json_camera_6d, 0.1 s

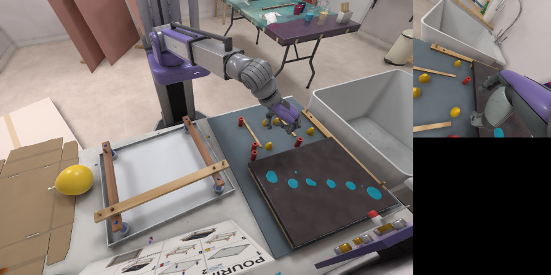R 253 -34 672, 3 65 76, 97 16 -17, 49, tips 15 15 122, 24 79 123, 6 80 123, -8 31 78, -18 32 70. Base. Camera 639, -3 -64 -76
{"arm": {"position": [0.253, -0.034, 0.672], "rotation": [0.228, -0.742, 0.630, 0.973, 0.156, -0.169], "gripper": 0.049, "thumb": [0.015, 0.015, 0.122], "index": [0.024, 0.079, 0.123], "middle": [0.006, 0.080, 0.123], "ring": [-0.008, 0.031, 0.078], "little": [-0.018, 0.032, 0.070]}, "base": [0.000, 0.000, 0.000]}

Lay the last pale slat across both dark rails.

{"arm": {"position": [0.307, -0.052, 0.692], "rotation": [0.099, -0.760, 0.643, 0.995, 0.053, -0.090], "gripper": 0.049, "thumb": [0.015, 0.015, 0.122], "index": [0.024, 0.079, 0.123], "middle": [0.006, 0.080, 0.123], "ring": [-0.008, 0.031, 0.078], "little": [-0.018, 0.032, 0.071]}, "base": [0.000, 0.000, 0.000]}
